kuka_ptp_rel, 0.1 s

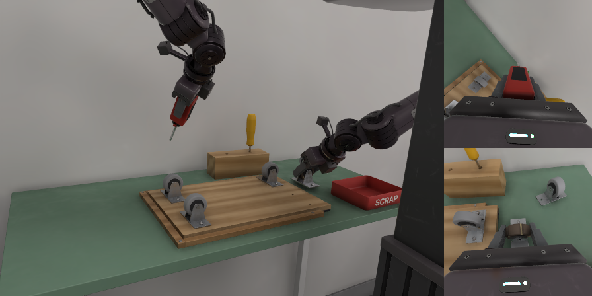R joints 12 34 -78 84 31 -35 -128, 440 -113 45, 71 9 -69, 13 -99 0, 49. L joints 88 69 -142 126 10 -55 -30, 444 261 245, 71 7 -71, 58 -63 52, 42. Torso joints 945. Base. Camera -422 479 371, 91 -34 -25, -34 -94 4

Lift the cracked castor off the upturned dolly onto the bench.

R: PTP_REL {A1 -0.02, A2 -0.36, A3 -0.06, A4 -0.77, A5 -0.02, A6 0.41, A7 0.18}
R: GRIP(39.1)
L: GRIP(31.8)
